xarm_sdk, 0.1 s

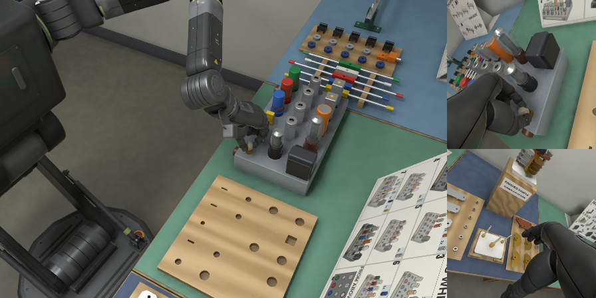R 443 -353 247, 0 0 -100, 98 -20 0, 96, tips 15 -12 123, 21 106 124, 4 106 125, -13 107 122, -28 104 102. L 483 300 69, -1 0 -100, -60 -80 1, 2, tips 16 -35 124, 16 -59 125, 6 -45 62, -10 -43 56, -22 -42 51. Base. Camera 773 -259 807, -35 54 -77, 84 54 -1
right.set_servo_cartesian([443.0, -353.0, 246.6, -180.0, -0.1, 78.8])
right.set_gripper_position(850)
right.move_thumb(15.0, -12.0, 123.1)
right.move_index(21.1, 105.7, 124.2)
right.move_middle(3.9, 106.2, 125.3)
right.move_ring(-12.6, 106.7, 121.6)
right.move_little(-28.2, 104.4, 102.2)
left.set_servo_cartesian([482.6, 300.3, 68.6, 179.7, 0.4, -37.0])
left.set_gripper_position(21)
left.move_thumb(15.7, -34.7, 124.5)
left.move_index(15.7, -59.1, 125.0)
left.move_middle(6.4, -45.1, 62.4)
left.move_ring(-10.0, -43.1, 56.1)
left.move_little(-21.7, -41.8, 50.5)
base.move(0.0, 0.0, 0.0)

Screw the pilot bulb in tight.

right.set_servo_cartesian([443.4, -353.0, 247.4, -180.0, -0.1, 78.8])
left.set_servo_cartesian([482.9, 300.5, 69.1, 179.7, 0.4, -37.6])
left.set_gripper_position(0)
left.move_thumb(16.5, -42.8, 122.6)
left.move_index(16.7, -52.9, 123.3)
left.move_middle(6.4, -45.1, 63.4)
left.move_ring(-10.0, -43.1, 57.1)
left.move_little(-21.7, -41.8, 51.6)
base.move(0.0, 0.1, 0.0)
